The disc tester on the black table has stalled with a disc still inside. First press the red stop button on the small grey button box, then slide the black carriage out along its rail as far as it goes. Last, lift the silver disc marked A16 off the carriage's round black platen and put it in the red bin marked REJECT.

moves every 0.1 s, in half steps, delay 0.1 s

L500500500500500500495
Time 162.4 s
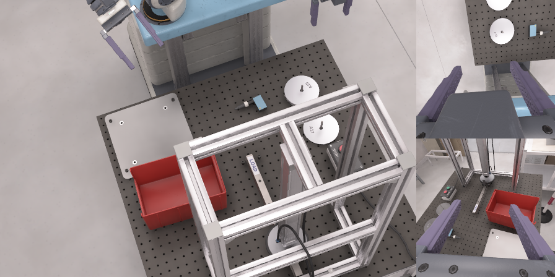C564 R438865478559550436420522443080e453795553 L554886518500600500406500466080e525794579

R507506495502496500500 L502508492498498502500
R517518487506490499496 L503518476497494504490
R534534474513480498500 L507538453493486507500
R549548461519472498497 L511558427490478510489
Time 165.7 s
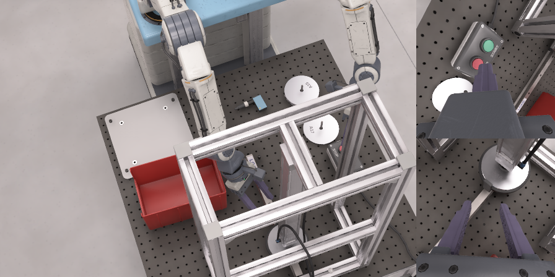C564 R508942407544585470443501418047e463837476 L564943452484591461454458421000e555827517

L498524500
L498534500
L498536500
L500532500
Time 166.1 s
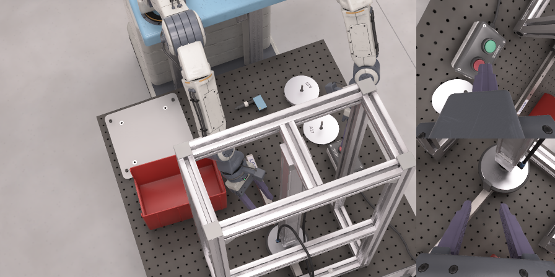C564 R508942407544585470443501418047e463836476 L564947452484591461454458421000e556830515

L500528500
L500520500
hold
R500500500500500502500
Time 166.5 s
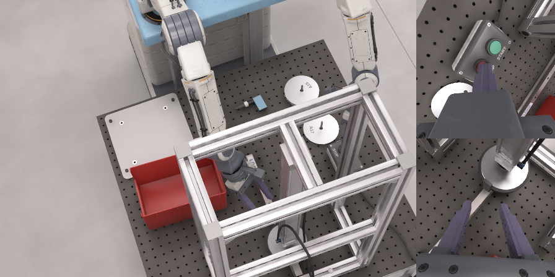C564 R508942407544585470443501418047e463836476 L564951452484591461454458421000e557832513

hold
hold
hold
hold
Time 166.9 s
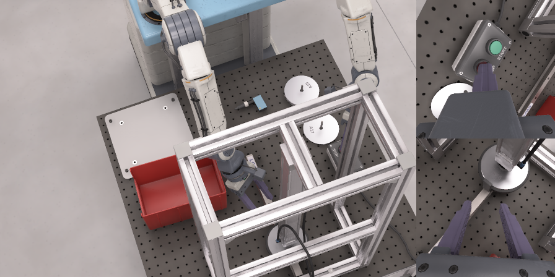C564 R508942407543585470443500418047e463836476 L564951452484591461454458422000e557832513

R512508490500500500497 L500490500
R524518482 L500472500
R540530471500500500496 L491446502
R548534465500500500493 L483428503
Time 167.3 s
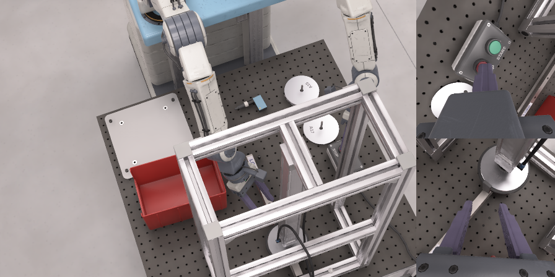C564 R510943406543585470443500418040e465840475 L564949452484591461454458421000e556829515

R547534467 L475426505
R538528471 L475440505
R526518483 L482464507
L489482504
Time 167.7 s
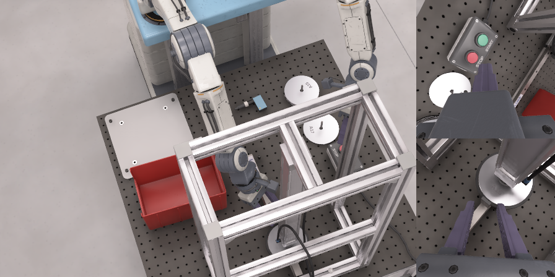C564 R517949401543585470443500418037e469848473 L560938453484591461454458421000e552822519

R505504497
R500500498498500500464
hold
hold
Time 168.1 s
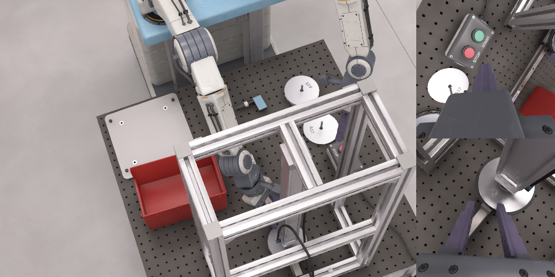C564 R518949400543585470443500418018e469849472 L560937453484591461454458421000e551821520

hold
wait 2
R492500519500500500500 L485500503490502508514
R486500540502498500500 L468500506479502514509
R474500570502496502500 L453500509469502522500
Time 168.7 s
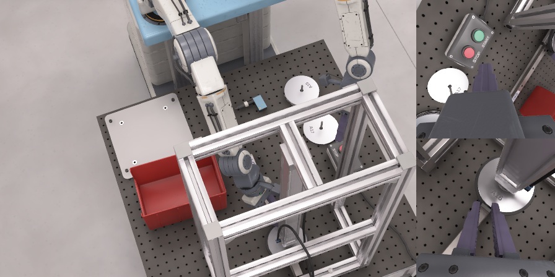C564 R517949402543585470443500418018e469847473 L558937454481589458455454423008e552821520

R467500595503492505500 L447498508463502523505
R459500614505490507500 L445498507460502525500
R455500624505490507500 L446498505458502524504
R454500627504490509500 L445496507456502524500
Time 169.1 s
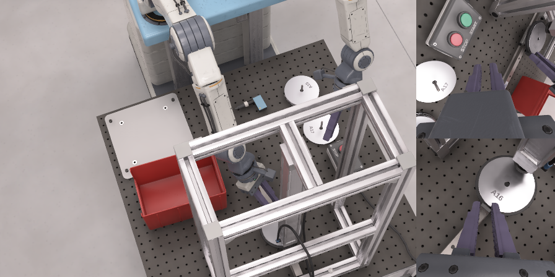C564 R513949415543586472446500416018e467837477 L550937455470577444461436433017e555822520

R454500627504490509500 L447496508456500524505
R454500627506490509500 L447494510456500526500
R454500627504490509500 L445494509458502526504
R455500622 L445494511458502526500
